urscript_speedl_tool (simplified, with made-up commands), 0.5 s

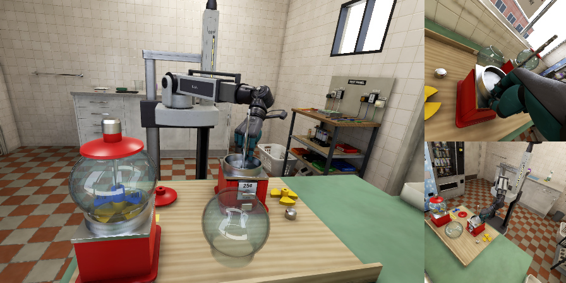R 136 258 632, -7 99 -13, -46 -15 -87, 2, tips 16 42 121, 24 58 122, 6 59 122, -8 28 65, -17 31 57. Base. Camera 401, 2 32 95, 100 -6 0

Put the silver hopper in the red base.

speedl(in_tool([-0.008, -0.003, 0.000, 0.00, 0.02, -0.15]), a=5)
rq_move(255)
set_thumb([0.000, 0.000, 0.000])
set_index([0.000, 0.000, 0.000])
set_middle([0.000, 0.000, 0.000])
set_ring([0.000, 0.001, -0.002])
set_little([0.000, 0.000, 0.000])
set_base([0.000, 0.000, 0.000])
